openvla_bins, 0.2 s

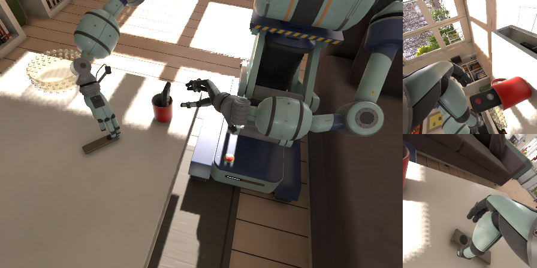R -329 -26 847, -10 63 77, 58 66 -47, 64, tips 15 7 125, 24 86 126, 6 87 125, -10 41 66. L -49 -135 817, -95 2 31, -17 79 -59, 76, tips 15 -1 124, 24 -92 125, 7 -92 125, -10 -40 66. Camera 761, 7 -57 -82

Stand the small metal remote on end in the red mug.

127 134 136 128 128 128 170 128 128 128 128 128 128 128 128 128 128 128 128 152 145 107 129 130 107 202 128 128 128 128 128 128 128 128 128 128 128 128
